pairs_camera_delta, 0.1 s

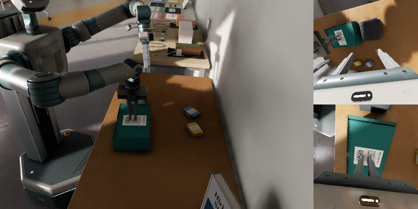R -116 59 1075, -5 80 59, 100 4 3, 14. L -51 -215 1199, 7 96 28, 3 -28 96, 95. Base. Camera 787, 5 -81 -59

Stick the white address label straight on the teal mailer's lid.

R: position x=+0 y=+4 z=+3 rotation rx=-0.1 ry=+0.0 rz=+0.0 | L: position x=+0 y=+0 z=+0 | base forward=+0 left=+0 turn_left=+0.0
